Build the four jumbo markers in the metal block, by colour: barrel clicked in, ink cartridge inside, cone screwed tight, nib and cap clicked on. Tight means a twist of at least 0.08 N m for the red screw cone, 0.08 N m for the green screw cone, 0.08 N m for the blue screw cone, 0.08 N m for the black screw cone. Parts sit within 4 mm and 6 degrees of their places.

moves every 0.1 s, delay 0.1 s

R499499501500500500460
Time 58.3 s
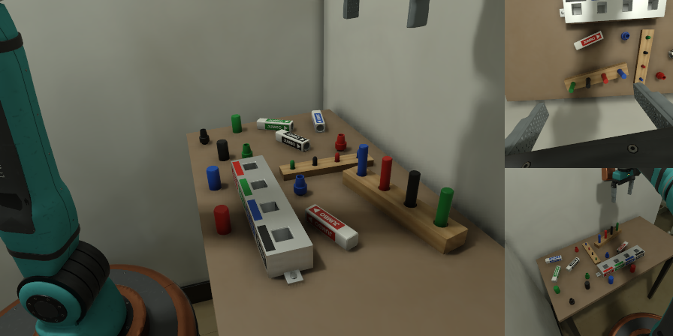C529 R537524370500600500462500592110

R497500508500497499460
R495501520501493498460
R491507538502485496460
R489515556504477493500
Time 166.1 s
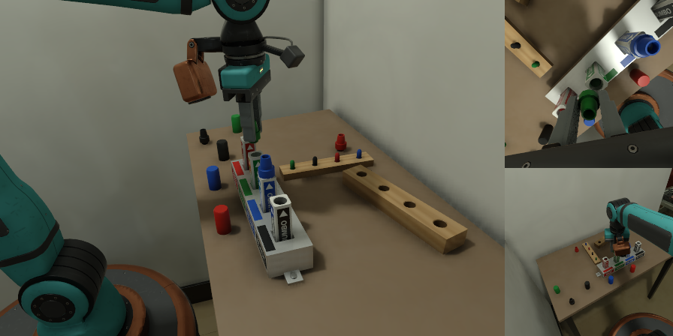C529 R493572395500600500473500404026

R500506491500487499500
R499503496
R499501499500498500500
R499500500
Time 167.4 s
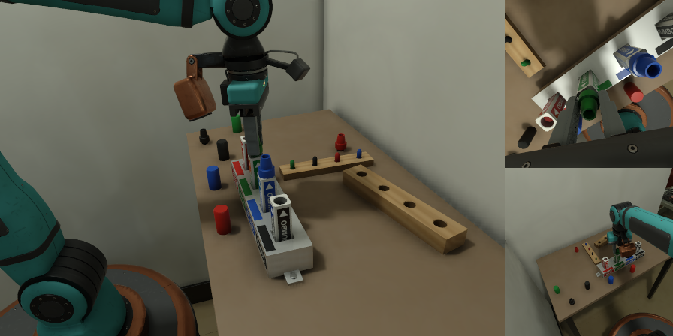C529 R493576392500600500470500405025

R499502500500567500500
R499502500500570500500
R499501500500571500500
R499501500500571500500
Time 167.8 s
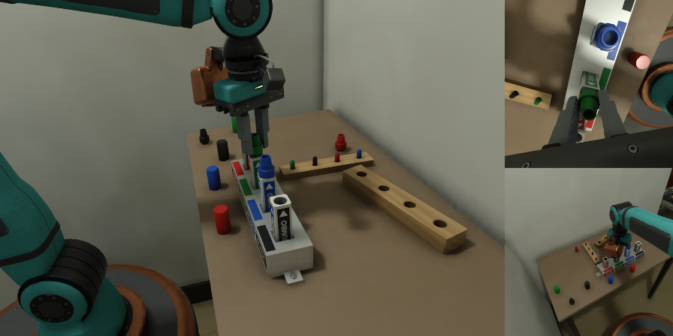C529 R493576392500600500413500451025

R499501500500571500500
R499501500500571500500
R499501500500571500500
R499501499500571500500
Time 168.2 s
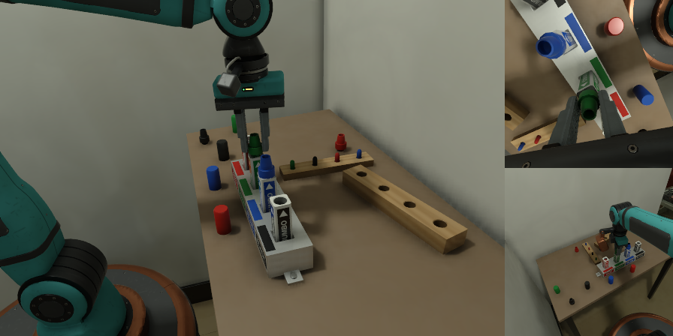C529 R493576392500600500402500518025

R499501499500571500500
R499501499500571500500
R499501500500571500500
R499501500500571500500
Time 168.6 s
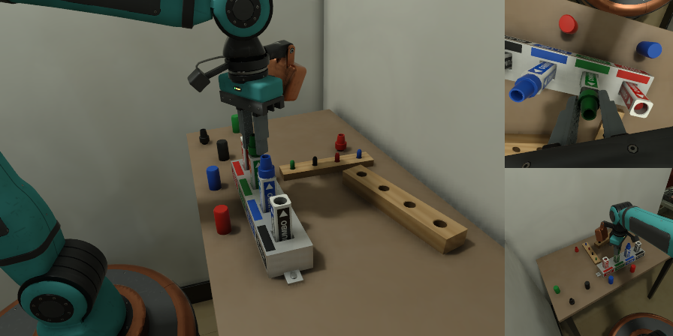C529 R493576392500600500443500582025

R499501500500571500500
R499501500500571500500
R499501500500570500500
R499501500500570500500
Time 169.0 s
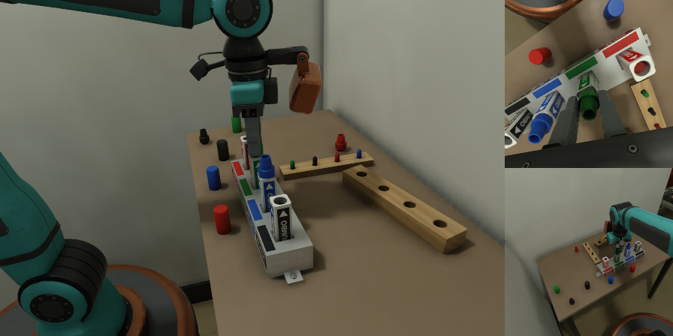C529 R493576392500600500528500596025

R499501500500571500500
R499501500500571500500
R499501500500571500500
R499501500500571500500
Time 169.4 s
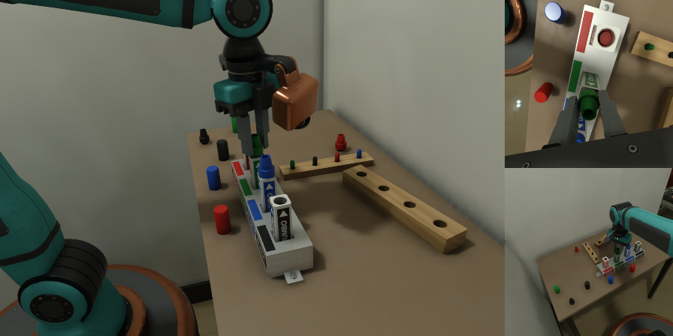C529 R493577392500600500582500557025

R499501499500571500500
R499501499500571500500
R499501500500571500500
R499501500500571500500
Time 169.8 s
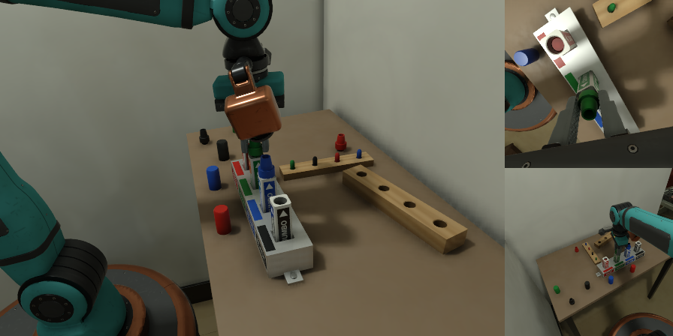C529 R493577392500600500598500482025

R499501500500571500500
R499501500500571500500
R499501500500567500500
R499501500500549500500
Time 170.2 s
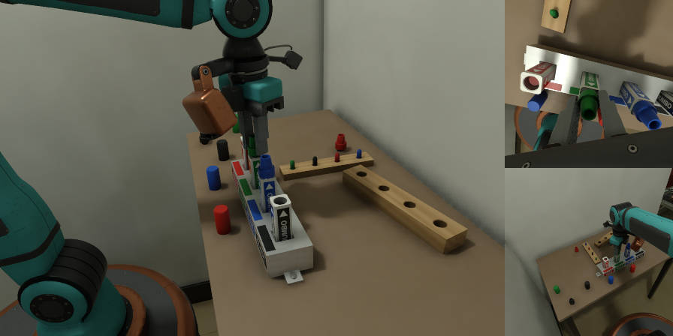C529 R493577392500600500556500417025

R499501500500528500500
hold
hold
hold
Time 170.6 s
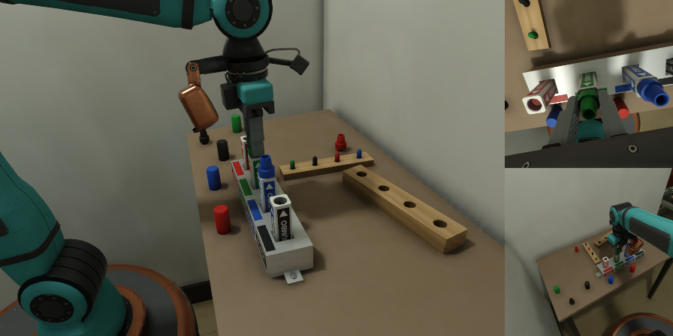C529 R493577392500600500527500404025

hold
R499499500
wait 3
R499500500500477500510
R499500500500454500500
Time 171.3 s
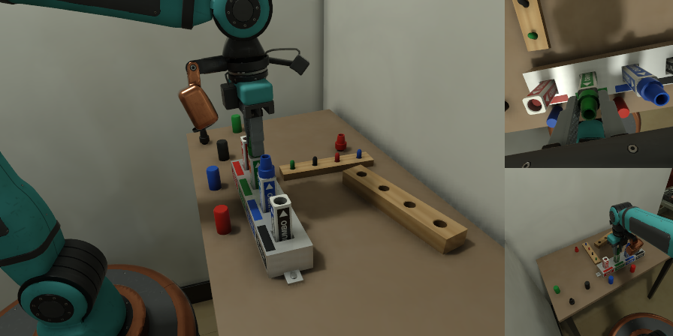C529 R493577392500600500531500405036

R499500500500436500500
R499500499500429500500
R499499499500426500500
R499499500500425500500
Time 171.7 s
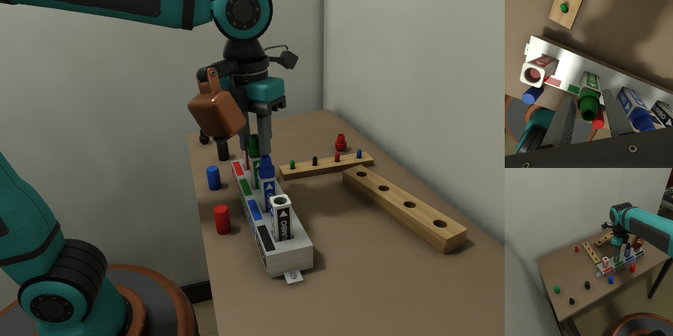C529 R493577392500600500587500451035

R499498500500425500500
R499499500500426500500
R499499500500426499500
R500499500500426499500
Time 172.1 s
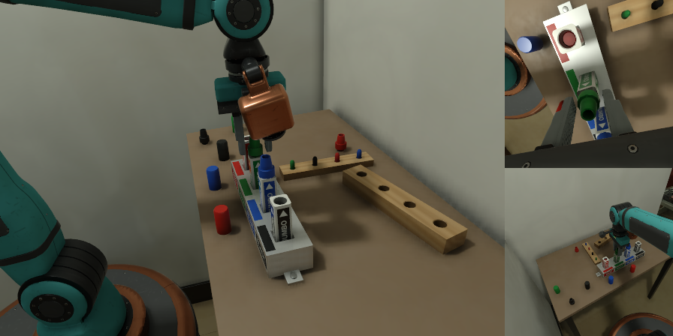C529 R493577392499600500598501522035

R499498500500425499500
R499498500500425500500
R499498500500425500500
R499499500500426500500
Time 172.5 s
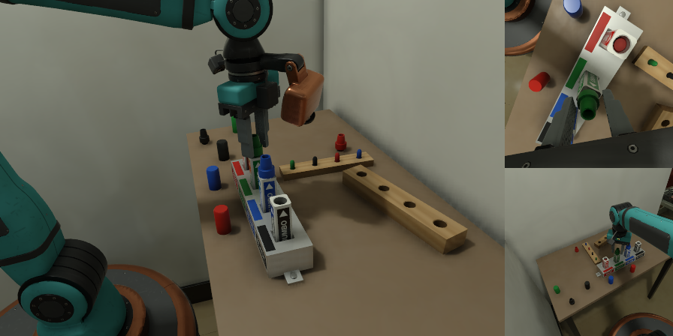C529 R493577392500600500549500587035

R499499499500426500500
R499499499500426500500
R499499499500425500500
R499499500500425500500
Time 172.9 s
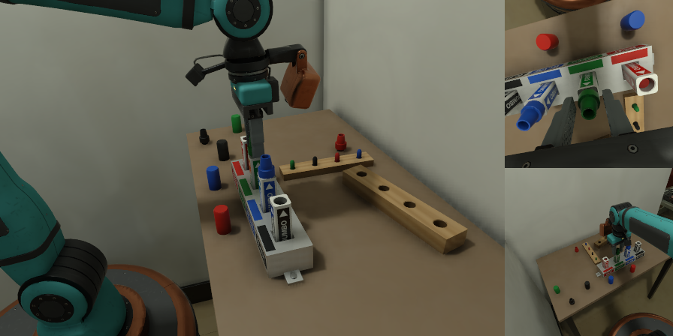C529 R493577392500600500469500595035

R499499500500425500500
R499498500500426500500
R499498500500426500500
R499498500500429500500
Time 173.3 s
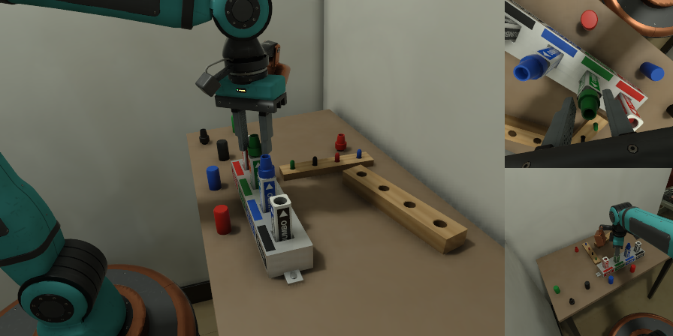C529 R493577392500600499409501540035

R500499500500447500500
R500499500500471501487
R499499500500508501500
R499499500500539500500
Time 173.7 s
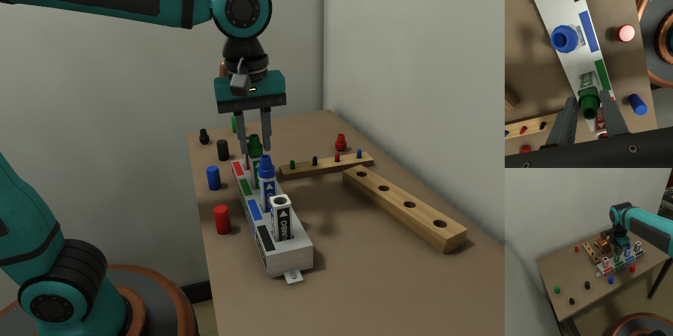C529 R493577392500600500401500490026

R499499500500560500500
R499499500501569500500
R499499500501572500496
R499499500500573500500
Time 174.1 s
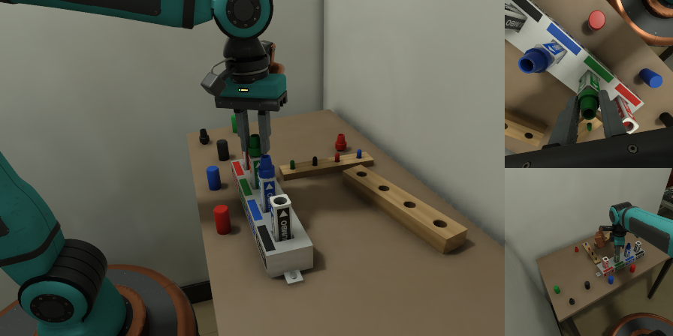C529 R493577392500600500412500548026

R499499500500573500500
R499499500500573500500
R499499500500573499500
R499499500500574499500
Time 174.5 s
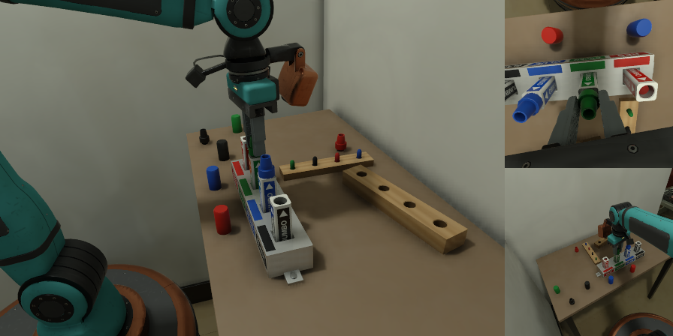C529 R493577392500600500475500597026

R499499500500574499500
R499499500501573499500
R499499500500573499500
R499499500500573499500
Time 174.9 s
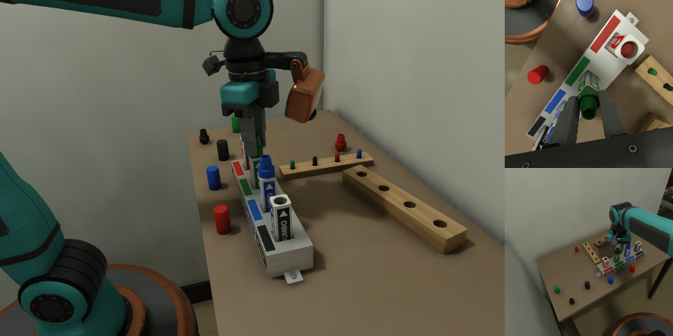C529 R493577392500600500562500578026

R499499500500573500500
R499499500500573500500
R499499500500573500500
R499499500500573499500
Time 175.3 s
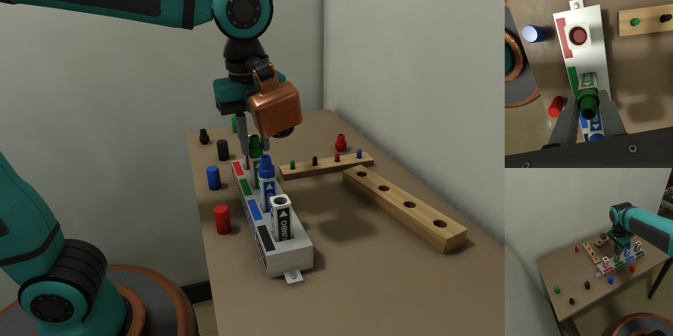C529 R493577392500600500600500508026

R499499500500573499500
R500499500500573499500
R500499500500574500500
R500499500500570500500
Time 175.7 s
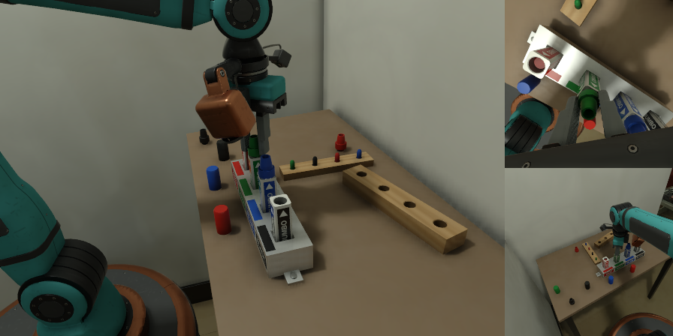C529 R493577392500600500580500440026

R500499500500553500500
R500499500500528500510
R499499500500492499509
R499499499500460499500
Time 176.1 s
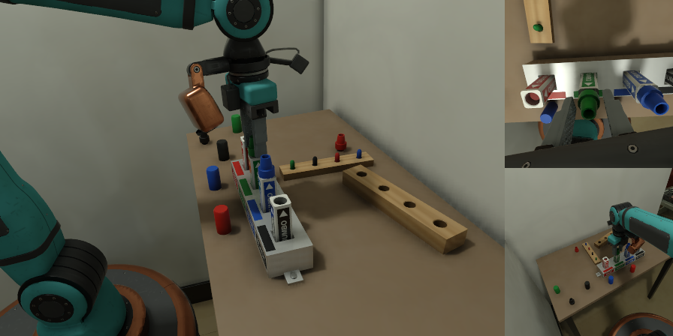C529 R493577392500600500541500409035

R499499499500439500500
R499499500500429500500
R499499500500426500500
R499499500500426500500
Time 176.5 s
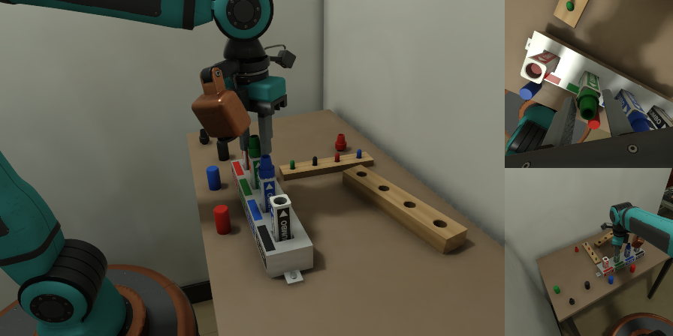C529 R493577392500600500586500449035

R499499500500426499500
R499499500500426499500
R499499500500425499500
R499499500500425500500
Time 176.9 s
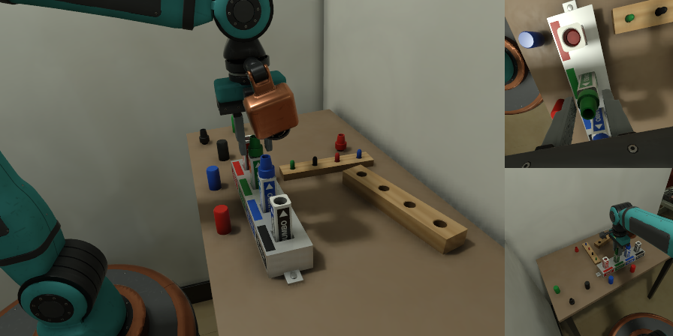C529 R493577392500600500592500539035

R499499500500425500500
R499499500500426500500
R499499499500426499500
R499499499500426499500
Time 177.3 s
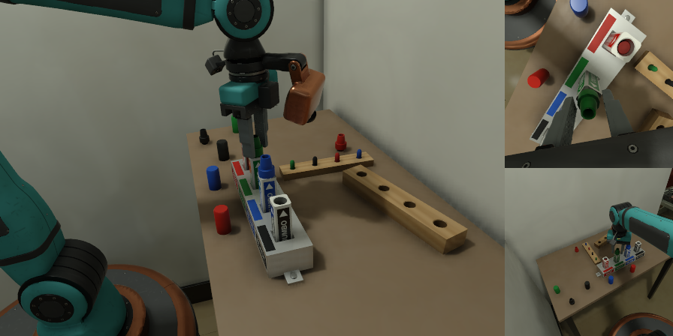C529 R493577392500600500542500591035

R499499500500425500500
R499499500500425500500
R499499500500425500500
R499499500500426500500
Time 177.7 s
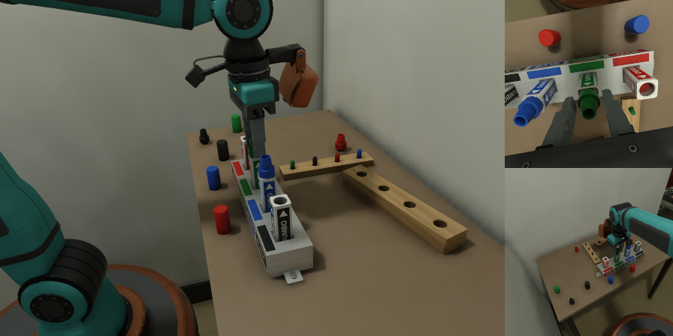C529 R493577392500600500461500592035

R499499500500426500500
R499499500500426500500
R499499500500425500500
R499499499500429500500
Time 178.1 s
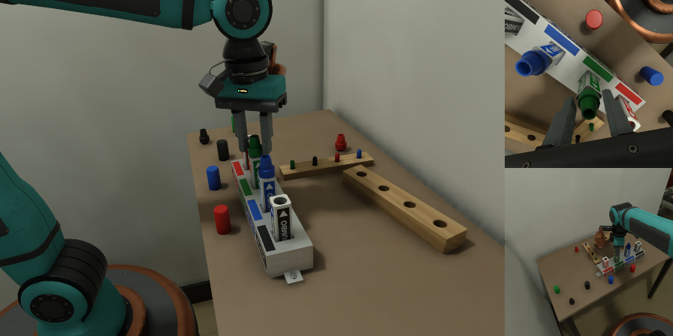C529 R493577392500600500406501533035

R499499499500447500500
R499499500500468500500
R499499500500485501500
hold
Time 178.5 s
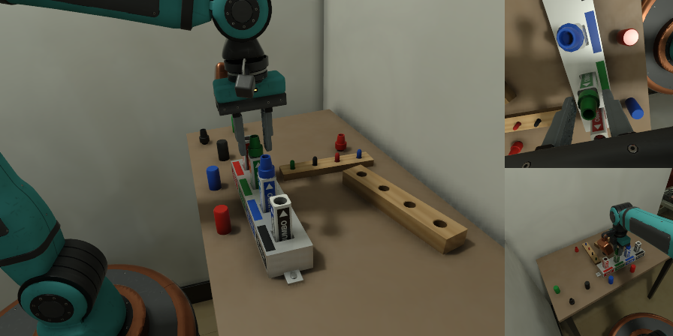C529 R493577392500600500403500476035

hold
hold
hold
R500499500500523499487
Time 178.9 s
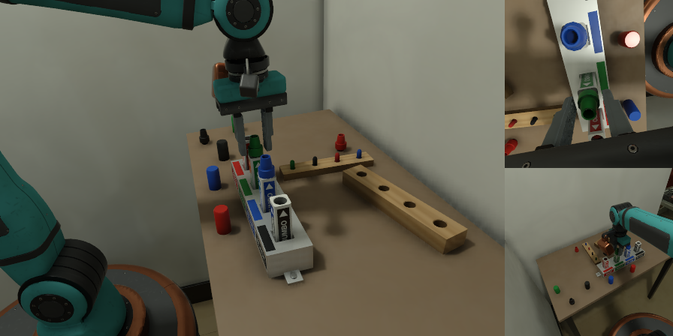C529 R493577392500600500403500474035

R500499500500546499500
R499499500500563500500
R499499500500570500500
R499499500500572500500
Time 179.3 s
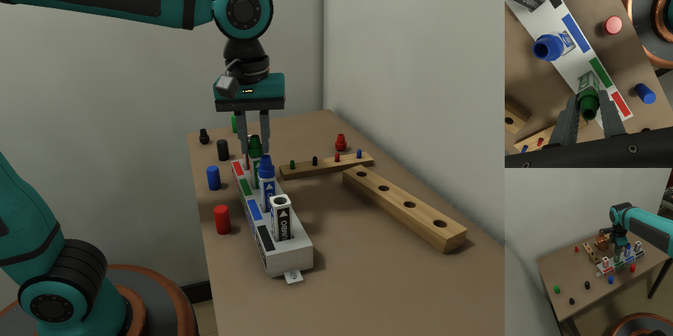C529 R493577392500600500405500531025

R499499500500573499500
R499499500500573499500
R499499500500573499500
R499499500500573500500
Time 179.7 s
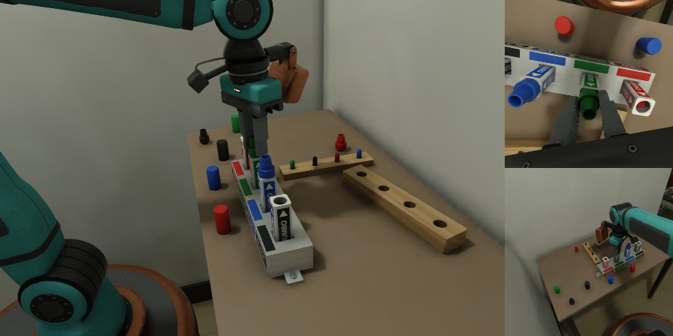C529 R493577392500600500458500591025

R499499500500573500500
R499499500500574500500
R499499500500574499500
R499499500500573500500
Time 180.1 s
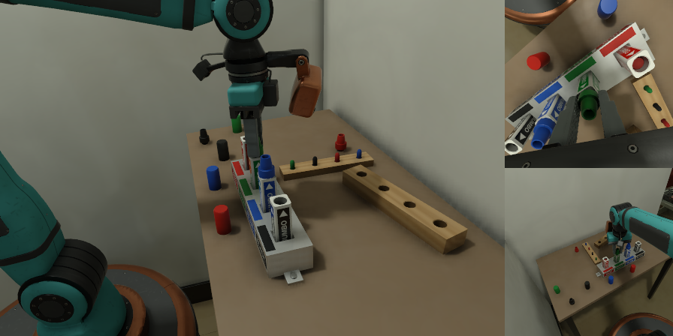C529 R493577392500600500528500596025

R499499499500573500500
R499499499500573500500
R499499500500573500500
R499499500500573500500
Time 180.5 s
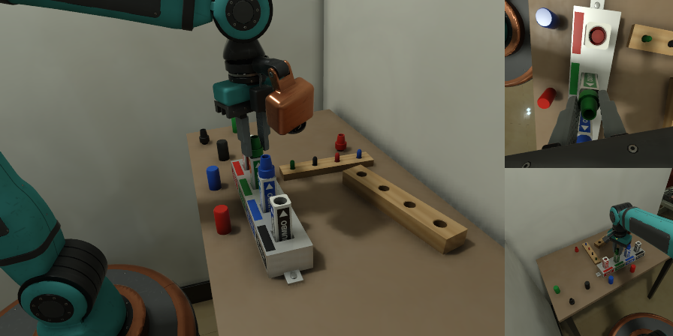C529 R493577392500600500593500536025

R499499500500573500500
R499499500500573500500
R499499500500573500500
R499499500500573500500
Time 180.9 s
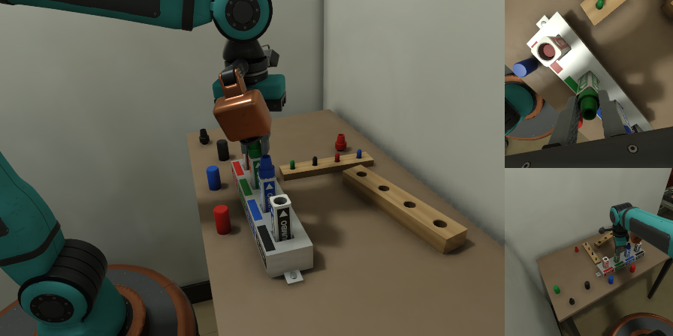C529 R493577392500600500594500465025

R499498500500570500500
R499498500500553500500
R499498500500529500510
R499498500500492500500
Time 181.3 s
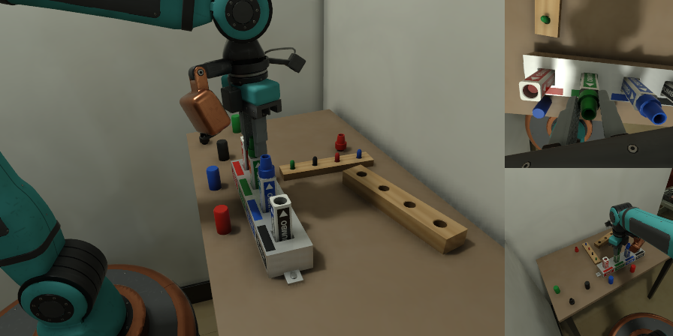C529 R493577392500600500546500411031

R499498500500460500500
R500499500500439500500
R500500500500429500500
R499499499500426500500
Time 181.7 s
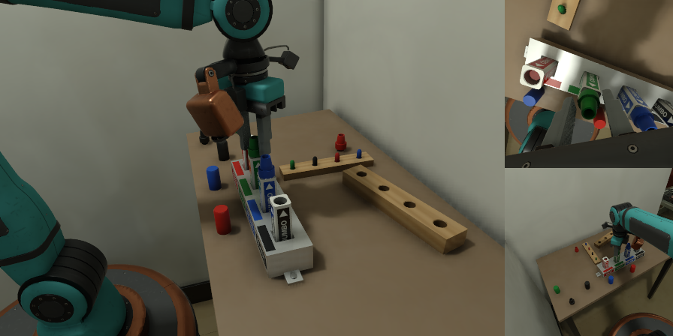C529 R493577392500600500585500447035

R499499499500426500500
R499499500500426500500
R499499500500426499500
R499499500500425499500
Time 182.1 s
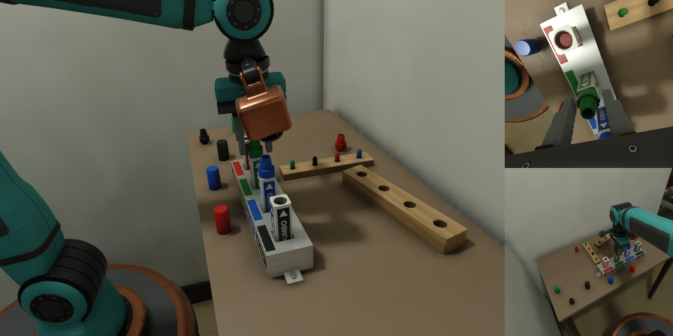C529 R493577392500600500599500517035

R499499500500425499500
R499499500500425500500
R499499500500426500500
R499499500500426500500
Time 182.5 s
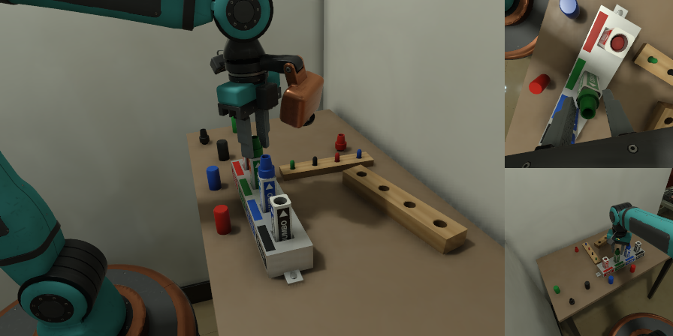C529 R493577392500600500553500585035

R499499500500426500500
R499499499500425500500
R499499499500425500500
R499499500500425500500
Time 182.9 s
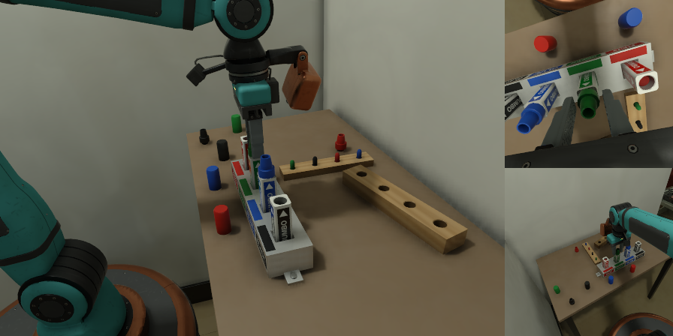C529 R493577392500600500463500593035

R499499500500426500500
R499499500500426500500
R499499500501426500500
R499499500500425500500
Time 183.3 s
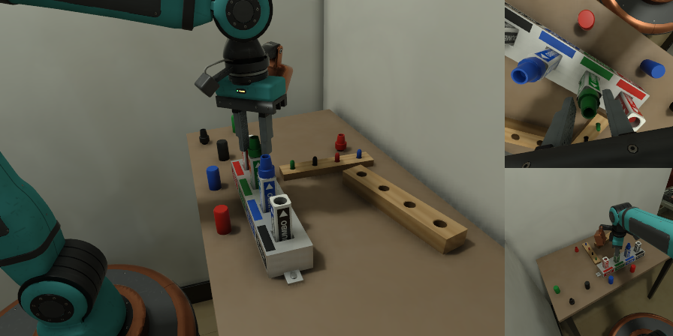C529 R493577392500600500406500535035

R499499500500429500500
R499499500500447500500
R499499500500471500487
R499499499500507500500
